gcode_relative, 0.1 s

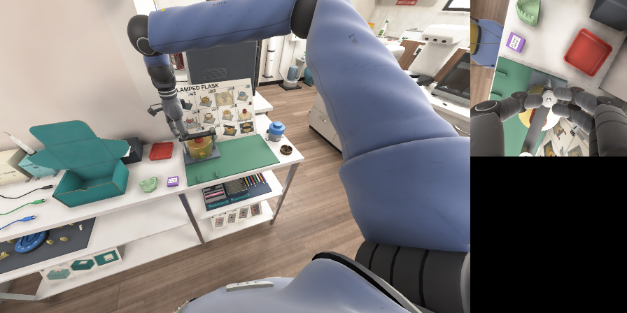R 730 50 139, 0 0 -100, 95 32 0, 15, tips 0 -21 158, 15 17 160, -15 16 161. Camera 135 -25 560, 68 -20 -71, -28 -96 0

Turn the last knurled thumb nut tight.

G91 G1 X0.0 Y0.0 Z0.0 A0.1 B0.0 C0.3 S0.6
M100 (thumb) 0.0 -2.6 1.1
M100 (index) 0.0 2.0 1.1
M100 (middle) 0.0 2.1 1.4
